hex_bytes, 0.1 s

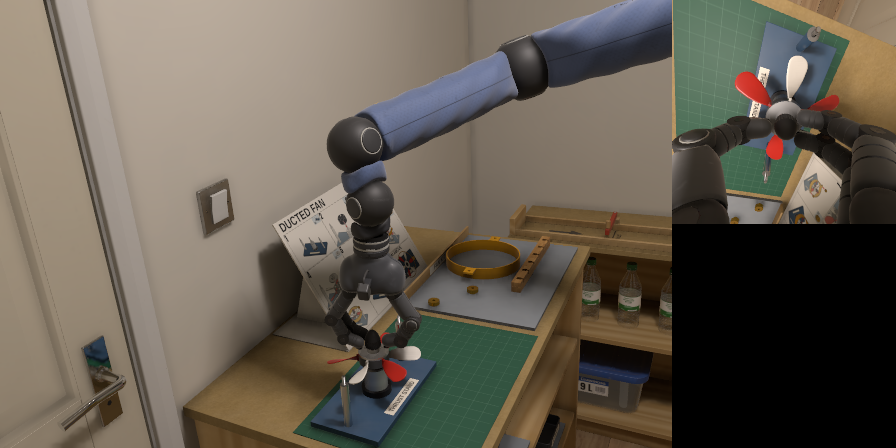R 10 596 979, -5 100 2, -96 -5 28, 27, tips 0 -26 159, 15 24 160, -15 24 160. Base. Camera 705, -3 35 94, 100 10 0

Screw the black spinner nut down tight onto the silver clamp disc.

7FB7FA8078048285D2D24800800800800800800800800800800800800
